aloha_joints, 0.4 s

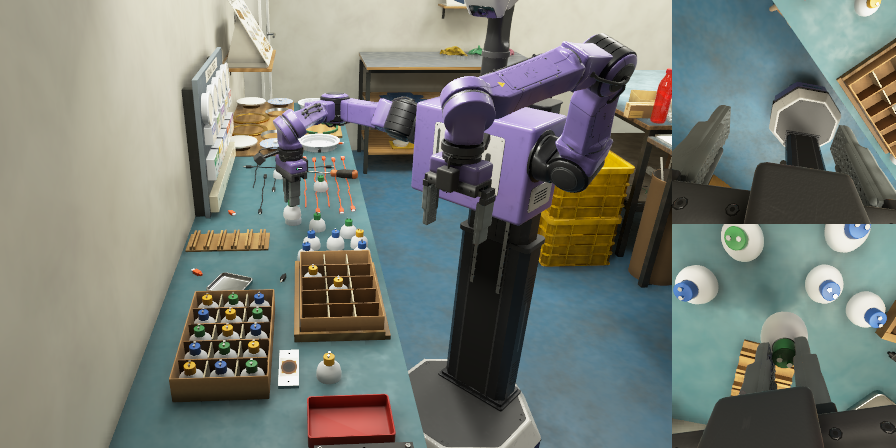R joints 119 100 65 128 -53 -117 -98, 360 -398 132, 0 0 -100, 23 97 0, 21. L joints 156 15 17 81 8 -95 43, 535 242 339, 0 0 -100, 0 -100 0, 94. Torso joints 738. Base. Camera 1312 730 778, -63 -64 -44, -71 70 1
[2.729, 0.263, 0.294, 1.422, 0.144, -1.664, 0.747, 1.00, 2.069, 1.739, 1.129, 2.240, -0.917, -2.046, -1.708, 0.22, 0.738, 0.000, 0.000, 0.000]

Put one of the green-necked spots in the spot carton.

[2.729, 0.264, 0.294, 1.421, 0.144, -1.665, 0.746, 1.00, 2.047, 1.329, 1.098, 2.182, -0.919, -1.809, -1.671, 0.18, 0.738, 0.000, 0.000, 0.000]
